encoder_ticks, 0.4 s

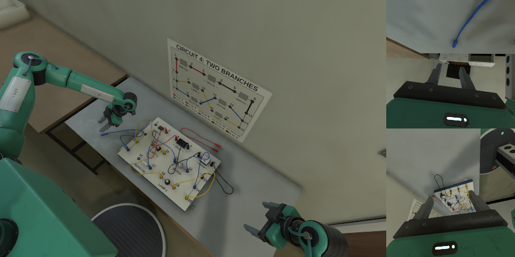R joints 128 86 -120 110 -62 82 123, 475 -427 254, 8 45 -89, -99 17 0, 90. L joints 95 48 -123 102 -72 111 -156, 414 368 85, -70 40 -59, -48 -87 -2, 45. Torso joints 596. Base. Camera 262 -276 898, 45 28 -84, 61 -79 6
3504,3030,685,3299,1341,2978,3447,90,3129,2590,651,3209,1227,3310,277,45,596,0,0,2048

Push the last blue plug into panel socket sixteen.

3503,3030,685,3300,1340,2976,3446,90,3111,2587,637,3197,1206,3288,238,45,598,0,0,2048
